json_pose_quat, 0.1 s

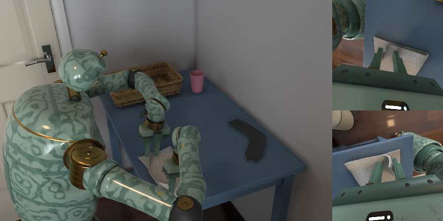R 402 -230 829, -21 -1 -98, -98 -3 21, 28. L 396 2 828, -19 0 -98, 98 1 -19, 28. Base. Camera 66 -1083 1707, 30 80 -52, 93 -37 -5
{"right": {"position": [0.402, -0.230, 0.829], "rotation": [0.076, 0.713, -0.694, -0.072], "gripper": 0.028}, "left": {"position": [0.396, 0.002, 0.828], "rotation": [0.068, -0.698, -0.709, 0.070], "gripper": 0.028}, "base": [0.000, 0.000, 0.000]}

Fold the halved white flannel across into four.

{"right": {"position": [0.398, -0.230, 0.858], "rotation": [0.074, 0.725, -0.682, -0.066]}, "left": {"position": [0.391, 0.005, 0.857], "rotation": [0.069, -0.709, -0.698, 0.069]}}
